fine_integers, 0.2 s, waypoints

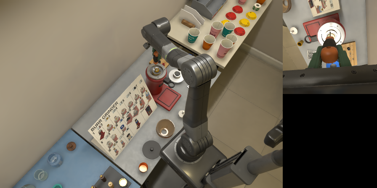R 533 -189 433, 0 0 -100, 100 -1 0, 31. Base. Camera 37 448 1450, 32 -35 -88, -69 -73 3
53272,-18868,43257,-22325,-22090,-5,3109,0,0,0

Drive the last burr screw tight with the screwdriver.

53322,-18816,43003,-30098,-9022,-17,0,-9,13,1
